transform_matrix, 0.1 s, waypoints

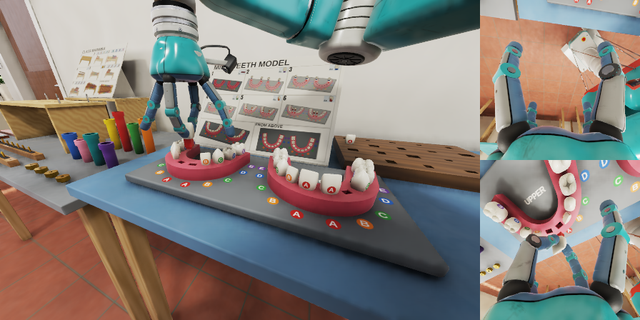R 446 -97 912, 0 1 -100, -78 63 1, 8, tips 0 -11 122, 75 0 122, 0 11 123, -83 0 119. L 391 91 1091, 0 0 -100, 0 -100 0, 126, tips 0 73 123, 73 0 123, 0 -73 123, -73 0 123. Base. Head -29 23. Camera 160 -44 971, 81 -44 -39, -48 -88 0
right matrix: -0.629 -0.777 0.002 0.446 -0.777 0.629 0.011 -0.097 -0.010 0.006 -1.000 0.912; gripper: 0.008; thumb: 0.000 -0.011 0.122; index: 0.075 0.000 0.122; middle: 0.000 0.011 0.123; ring: -0.083 0.000 0.119
left matrix: 1.000 0.000 -0.002 0.391 0.000 -1.000 0.000 0.091 -0.002 0.000 -1.000 1.091; gripper: 0.126; thumb: 0.000 0.073 0.123; index: 0.073 0.000 0.123; middle: 0.000 -0.073 0.123; ring: -0.073 0.000 0.123
base: 0.000 0.000 0.000
head: -0.498 0.401

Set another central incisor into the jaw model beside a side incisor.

right matrix: -0.631 -0.776 -0.001 0.447 -0.776 0.631 0.010 -0.099 -0.007 0.007 -1.000 0.887; gripper: 0.000; thumb: 0.000 -0.001 0.118; middle: 0.000 -0.003 0.115; ring: -0.085 0.000 0.117
left matrix: 1.000 0.000 0.000 0.391 0.000 -1.000 0.000 0.090 0.000 0.000 -1.000 1.090
base: 0.001 0.000 0.000
head: -0.496 0.408
